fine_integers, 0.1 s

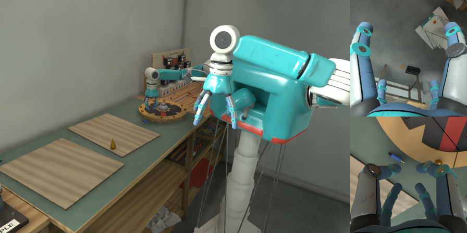R 181 -608 958, 0 -1 -100, -24 97 -1, 37, tips 0 -25 123, 25 0 123, 0 25 123, -25 0 123. L 484 124 1242, 0 0 -100, 0 -100 0, 126, tips 0 73 123, 73 0 123, 0 -73 123, -73 0 123. Base. Camera 987 507 1504, -62 -68 -40, -76 65 7
18069,-60775,95828,3831,-31132,177,3726,0,-2543,12254,2542,0,12294,0,2524,12295,-2549,0,12292,48393,12421,124187,31413,6,4,12610,0,7272,12312,7279,0,12309,0,-7278,12309,-7280,0,12308,0,0,0

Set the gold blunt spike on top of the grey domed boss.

24191,-57685,95910,4790,-31068,95,3728,0,-2552,12253,2521,0,12286,0,2460,12284,-2514,0,12285,48389,12419,124217,31413,4,1,12610,0,7273,12312,7279,0,12309,0,-7278,12309,-7281,0,12308,21,-5,0
